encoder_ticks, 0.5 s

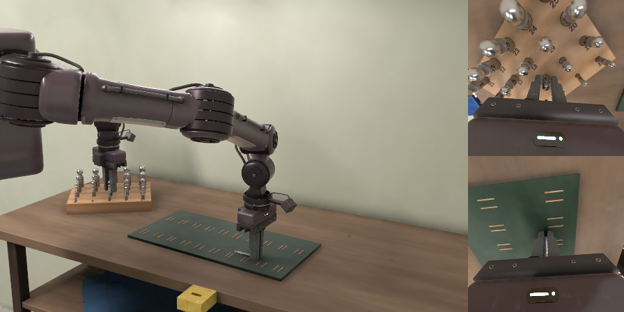R joints 81 25 -106 58 -69 3 15, 586 -217 20, 0 0 -100, -94 -34 0, 5. L joints 97 58 -122 91 -64 3 -47, 478 349 58, 0 0 -100, 17 -99 0, 20. Torso joints 814. Base. Camera -215 -1150 586, 60 76 -25, 79 -61 2
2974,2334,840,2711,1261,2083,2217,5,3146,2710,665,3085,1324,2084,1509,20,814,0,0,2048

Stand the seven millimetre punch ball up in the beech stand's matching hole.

3005,2382,900,2786,1222,2115,2262,0,3208,2739,714,3132,1252,2136,1516,20,814,0,0,2048
